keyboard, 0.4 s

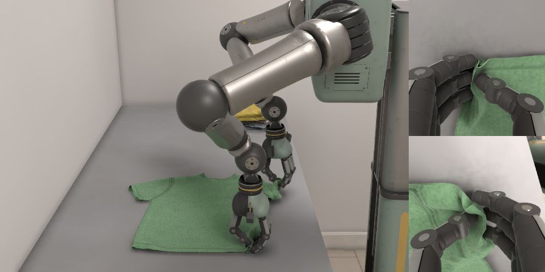R 207 726 1610, 7 100 -3, 88 -8 -46, 2, tips 0 -7 142, 23 4 145, 0 13 147, -23 7 145. L 95 746 1283, 0 100 1, -99 0 16, 0, tips 0 6 141, 23 -10 144, 0 -12 145, -23 -10 145. Base. Camera 763, -1 33 94, 100 3 0

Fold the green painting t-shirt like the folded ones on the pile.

R> x2 L> a1 x1 thumb 0 -2 0 index 0 3 0 middle 0 1 0 ring 0 3 0
